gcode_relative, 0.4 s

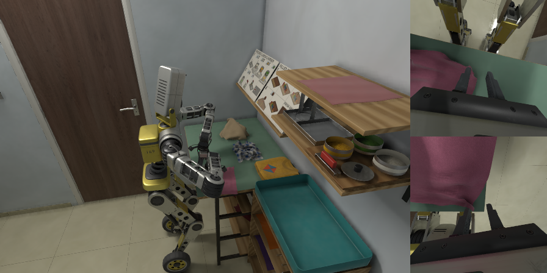R 220 -192 840, -23 0 -97, 22 -97 -5, 36. L 216 29 836, -20 -1 -98, 0 100 -1, 35. Base. Camera 93 -1208 1826, 11 84 -53, 99 -16 -5

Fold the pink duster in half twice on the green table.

T1 G91 G1 X10.7 Y0.3 Z22.5 A-2.3 B-1.9 C-15.5 S35.7
T2 G91 G1 X5.2 Y-1.8 Z23.0 A0.1 B-1.2 C0.1 S34.9
